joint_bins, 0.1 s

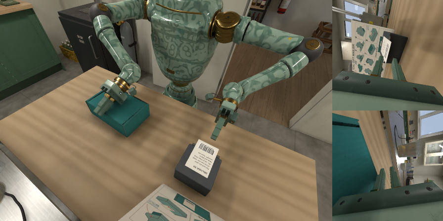R joints 108 1 -124 85 50 -81 50, 665 8 101, 92 -1 -38, 38 1 92, 14. L joints 74 93 -102 131 -18 -54 40, 482 420 87, 96 8 -26, -26 -2 -97, 25. Torso joints 282. Base. Camera 836 442 550, -55 -38 -74, -58 81 2

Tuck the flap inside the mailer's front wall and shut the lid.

131 129 130 128 135 133 120 33 129 125 129 125 130 129 127 58 128 128 128 128
